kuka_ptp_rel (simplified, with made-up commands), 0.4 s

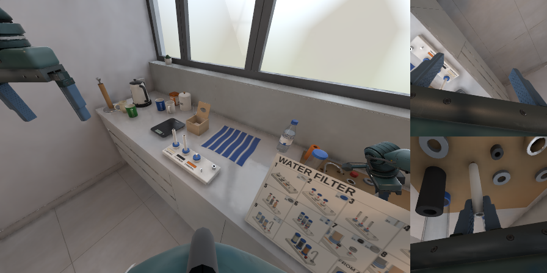R joints 83 72 -112 65 -109 75 -63, 379 -676 108, -22 -45 -86, 90 -43 0, 16. L joints 143 61 -114 103 -60 108 -138, 380 316 461, 0 0 -100, 0 100 0, 110. Torso joints 465. Base. Camera 116 -1 605, 79 -1 -62, -1 -100 0

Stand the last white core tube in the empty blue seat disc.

R: PTP_REL {A1 7.75, A2 3.94, A3 3.17, A4 11.85, A5 -4.74, A6 9.86, A7 -2.20}
R: GRIP(8.0)
L: PTP_REL {A1 -0.04, A2 -0.04, A3 -0.01, A4 -0.06, A5 -0.01, A6 -0.02, A7 -0.03}
